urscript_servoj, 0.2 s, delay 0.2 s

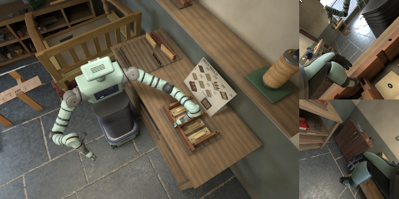R joints 34 51 3 127 97 -119 60, 475 -272 144, 0 0 -100, 94 34 0, 32, tips 13 17 104, 18 62 105, 3 62 105. L joints 57 57 -14 58 142 -130 -35, 556 384 106, 0 -2 -100, 0 100 -2, 36, tips 13 -15 105, 18 -64 106, 4 -64 106. Torso joints 191. Base. Camera 898 -51 1388, -44 23 -87, 47 88 0
servoj([0.5857, 0.8920, 0.0475, 2.2099, 1.6927, -2.0826, 1.0513]) # right
rq_move(153) # right
set_thumb([0.013, 0.017, 0.104]) # right
set_index([0.018, 0.062, 0.105]) # right
set_middle([0.003, 0.062, 0.105]) # right
servoj([1.0030, 0.9947, -0.2489, 1.0195, 2.4867, -2.2706, -0.6177]) # left
rq_move(140) # left
set_thumb([0.013, -0.015, 0.105]) # left
set_index([0.018, -0.064, 0.106]) # left
set_middle([0.004, -0.064, 0.106]) # left
set_torso([0.191])
set_base([0.000, 0.000, 0.0000])

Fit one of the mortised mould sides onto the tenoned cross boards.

set_index([0.019, 0.063, 0.105]) # right
servoj([0.8722, 1.0822, -0.1108, 1.1531, 2.3053, -2.0194, -0.4336]) # left
